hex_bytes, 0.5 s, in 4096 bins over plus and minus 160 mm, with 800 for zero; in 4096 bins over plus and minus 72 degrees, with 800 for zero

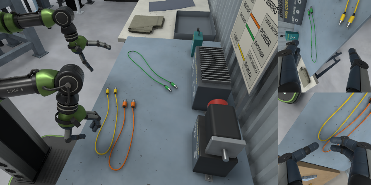R -201 557 347, 27 96 4, 75 -23 62, 27, tips 0 -23 129, 12 21 130, -12 21 130. L -218 501 743, 71 71 3, -67 68 -28, 126, tips 0 75 145, 12 -74 147, -12 -74 147. Base. Camera 645, -3 71 70, 100 4 0

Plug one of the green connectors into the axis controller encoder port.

83D7EB809800800800C948008008008008008008008008008078047FF800800800000800800800800800800800800800800800800
